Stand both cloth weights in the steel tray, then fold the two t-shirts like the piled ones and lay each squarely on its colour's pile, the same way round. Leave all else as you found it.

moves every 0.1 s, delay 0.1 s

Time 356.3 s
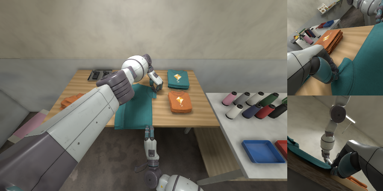C548 R507668327500517598500402517000t521546655i530564655m505562655e603650215 L521663410500600500414500551000t520453654i528436655m506441653e473577326 E500548

Rt503526490i499483493m501492495
Rt504533486i498478490m501489494
hold
Ri498480491m502490495
hold
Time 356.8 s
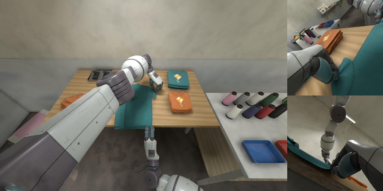C548 R507668327500517598500402517000t521549654i531561655m505560654e603650215 L521663410500600500414500551000t520453654i528436655m506441653e473577326 E500548

hold
hold
R500498501500500496500 L499501500e490505501
R499496501500500492500 L499499499e478509502
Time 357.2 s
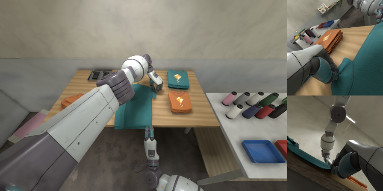C548 R507667327500517598498402517000t521549654i531561655m506561655e603650215 L521663410500600500414500551000t520453654i528436655m506441653e471578326 E500548

R499494500500500488500 L498497499500500499500e475508502
R498493500499500485500 L498494499
R498493500499500484500 L498492499500499498500
R498494500500500484500 L498492498
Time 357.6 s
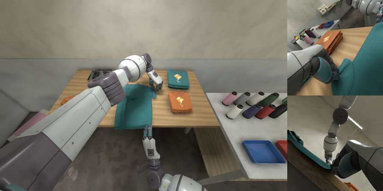C548 R506665327504518598480404518000t521549654i531561655m506561655e606648214 L521661409501600500414501551000t520453654i528436655m506441653e464580327 E500548

R498494499500500484500 L496493499
R497494500499500484500 L496493499500500499500
R497493500499500485500 L496492499500500498500
R497494500499500485500 L495491499499499498500
